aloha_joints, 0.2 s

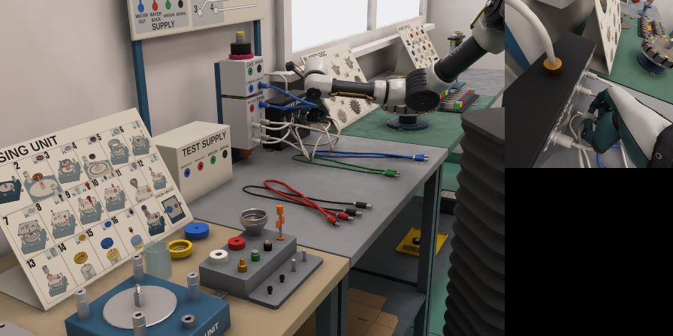R joints 23 42 73 8 -93 124, 442 -638 72, 40 -7 -91, -61 -76 -21, 1, tips 17 35 105, 19 58 107, 6 45 63, -10 43 56, -22 41 51. Torso joints 335. Base. Camera 724 1053 548, -6 -94 -34, -100 8 -4
[0.401, 0.728, 1.268, 0.137, -1.618, 2.156, 0.01, 0.017, 0.035, 0.105, 0.019, 0.058, 0.107, 0.006, 0.045, 0.063, -0.010, 0.043, 0.056, -0.022, 0.041, 0.051, 0.335, 0.000, 0.000, 0.000]

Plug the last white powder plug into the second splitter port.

[0.457, 0.708, 1.194, 0.100, -1.587, 2.125, 0.00, 0.020, 0.057, 0.091, 0.023, 0.036, 0.091, 0.006, 0.045, 0.063, -0.010, 0.042, 0.056, -0.021, 0.041, 0.052, 0.335, 0.000, 0.000, 0.000]
